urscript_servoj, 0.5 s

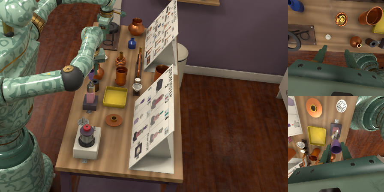R joints 113 -13 -90 81 -110 102 -54, 392 164 966, -3 8 -100, -90 -44 -1, 31. L joints -24 84 48 110 135 -128 -124, 386 507 951, 0 0 -100, -9 -100 0, 56. Torso joints 240. Base. Camera 701 -1176 2066, -3 75 -66, 98 14 11
servoj([1.9692, -0.2298, -1.5712, 1.4086, -1.9155, 1.7785, -0.9474]) # right
rq_move(184) # right
servoj([-0.4206, 1.4690, 0.8373, 1.9149, 2.3531, -2.2334, -2.1606]) # left
rq_move(125) # left
set_torso([0.240])
set_base([0.000, 0.000, 0.0000])

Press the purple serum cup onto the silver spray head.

servoj([1.9491, -0.2329, -1.5868, 1.4079, -1.9244, 1.7598, -0.9394]) # right
rq_move(207) # right
